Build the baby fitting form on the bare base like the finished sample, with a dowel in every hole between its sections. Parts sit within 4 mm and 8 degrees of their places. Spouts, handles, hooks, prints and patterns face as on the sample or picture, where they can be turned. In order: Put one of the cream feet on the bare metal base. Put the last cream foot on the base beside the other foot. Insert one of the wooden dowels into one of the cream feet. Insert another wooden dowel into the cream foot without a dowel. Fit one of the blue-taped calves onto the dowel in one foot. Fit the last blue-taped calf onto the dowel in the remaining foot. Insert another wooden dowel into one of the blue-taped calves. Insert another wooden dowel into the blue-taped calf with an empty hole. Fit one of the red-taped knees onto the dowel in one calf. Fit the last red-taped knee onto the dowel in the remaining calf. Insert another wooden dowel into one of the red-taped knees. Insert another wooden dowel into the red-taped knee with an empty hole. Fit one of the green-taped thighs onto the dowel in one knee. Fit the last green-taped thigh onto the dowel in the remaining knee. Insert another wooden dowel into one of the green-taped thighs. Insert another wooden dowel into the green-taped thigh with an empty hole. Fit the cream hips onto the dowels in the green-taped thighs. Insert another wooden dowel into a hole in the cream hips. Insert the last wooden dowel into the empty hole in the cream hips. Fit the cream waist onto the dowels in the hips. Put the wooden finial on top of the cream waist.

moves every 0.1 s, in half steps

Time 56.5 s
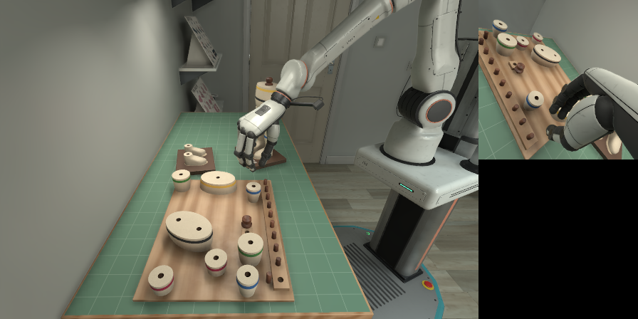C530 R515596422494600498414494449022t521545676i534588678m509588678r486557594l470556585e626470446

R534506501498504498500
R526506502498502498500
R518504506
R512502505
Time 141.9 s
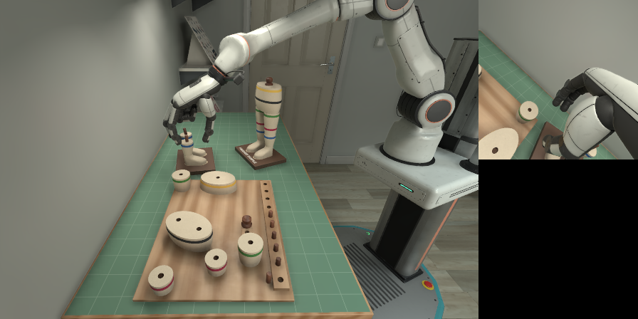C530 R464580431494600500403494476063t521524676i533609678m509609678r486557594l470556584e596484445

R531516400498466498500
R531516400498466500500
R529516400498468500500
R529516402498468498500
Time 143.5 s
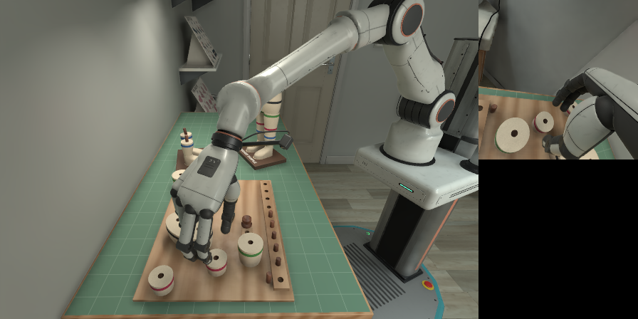C530 R487599347498600498451497413063t521524676i533609678m509609678r486557594l470556584e588497418

R505508484
hold
hold
R502498504498498500500
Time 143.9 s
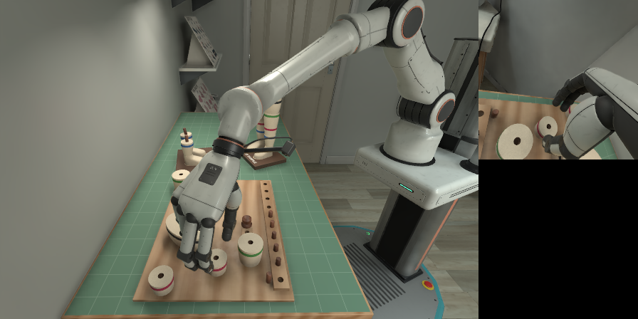C530 R487600344498600497451497413063t521524676i533609678m509609678r486557594l470556584e588498417

hold
hold
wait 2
R500498502
hold
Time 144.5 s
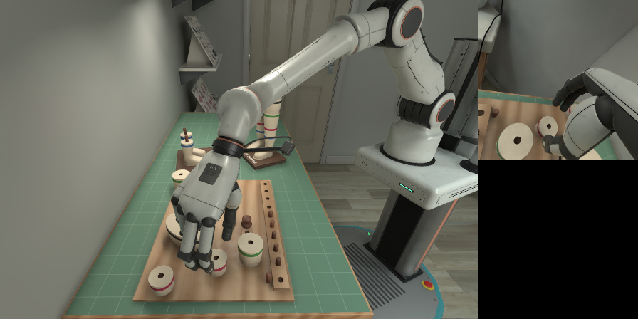C530 R487600344498600496452496413063t521524676i533609678m509609678r486557594l470556584e587498418

R500498504
hold
hold
hold
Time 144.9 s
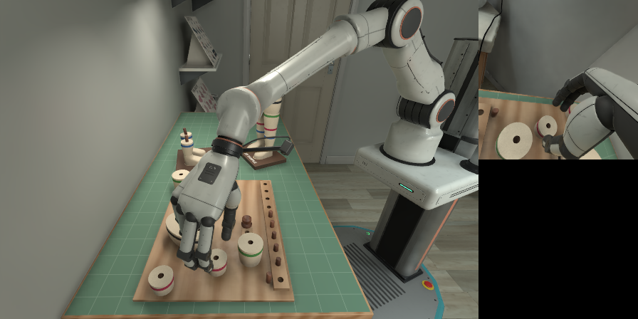C530 R487600345498600496451496413063t521524676i533609678m509609678r486557594l470556584e587498418

R502508504
R501518506
R501532506
R500540504
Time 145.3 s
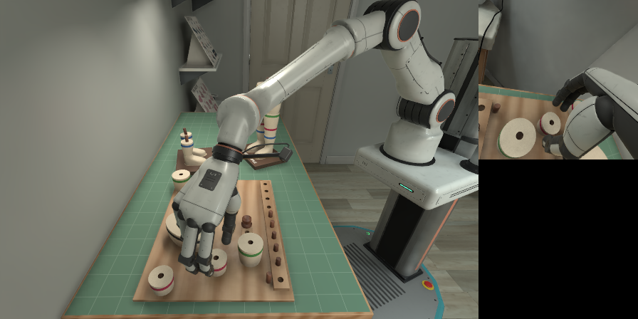C530 R487606345499600496452496413063t521524676i533609678m509609678r486557594l470556584e586499417

R500536504
R502522502
R502508502
R502502502
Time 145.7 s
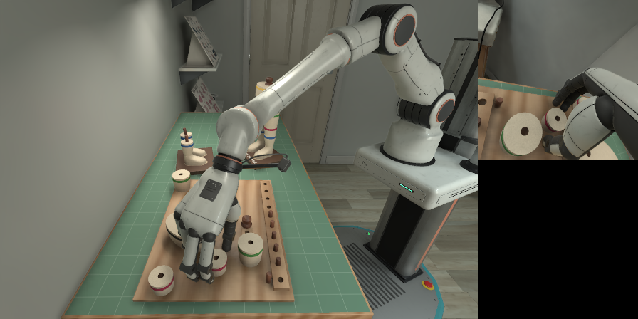C530 R487611346498600496451496413063t521524676i533609678m509609678r486557594l470556584e585502417

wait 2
Rt500504500i500498500m500498500
Rt500506500i500496500m500495500
Rt500506500
Rt500504500i500496500m500495500
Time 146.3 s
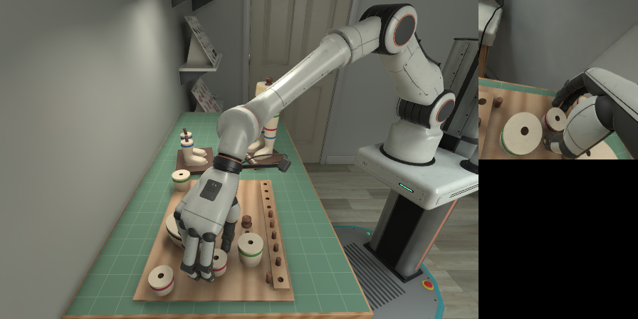C530 R487611346498600496451496413054t521530676i533606678m509605678r486557594l470556584e585502417

Rt500503500i500496500m500496500
Rt500503500i500496500m500496500
Rt500503500i500496500m500496500
Rt500504500i500496500m500496500
